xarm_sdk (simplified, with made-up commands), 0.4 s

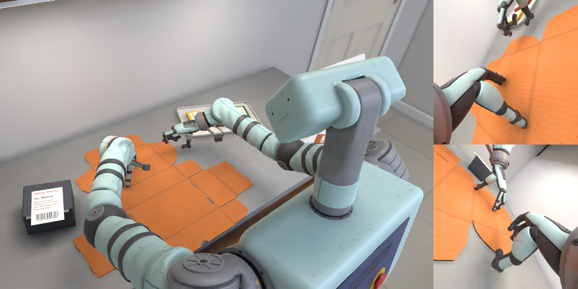R 666 -162 829, 18 29 -94, 50 80 35, 31, tips 13 9 91, 13 70 91, 5 37 63. L 656 13 812, 2 -1 -100, -76 65 -2, 81, tips 12 11 103, 18 -89 104, 3 -90 104. Base. Camera -118 450 1669, 54 -56 -63, -66 -75 10
right.set_servo_cartesian([666.5, -162.3, 828.9, 159.8, 0.1, 147.9])
right.set_gripper_position(329)
right.move_thumb(12.9, 9.4, 90.8)
right.move_index(12.8, 69.6, 91.3)
right.move_middle(5.2, 36.8, 62.5)
left.set_servo_cartesian([655.9, 13.5, 812.2, -178.7, 0.2, -130.2])
left.set_gripper_position(850)
left.move_thumb(12.4, 10.7, 103.2)
left.move_index(17.8, -89.0, 104.3)
left.move_middle(3.1, -89.7, 104.0)
base.move(0.0, 0.0, 0.0)

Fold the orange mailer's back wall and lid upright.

right.set_servo_cartesian([668.7, -163.8, 827.8, 159.9, 0.0, 147.9])
right.set_gripper_position(332)
right.move_thumb(12.2, 8.7, 90.6)
right.move_index(12.6, 69.2, 91.1)
right.move_middle(5.2, 36.8, 62.9)
left.set_servo_cartesian([655.2, 14.2, 804.0, -180.0, 0.0, -130.3])
left.move_thumb(12.8, 10.3, 103.3)
left.move_middle(3.8, -89.9, 106.3)
base.move(0.1, 0.0, 0.0)
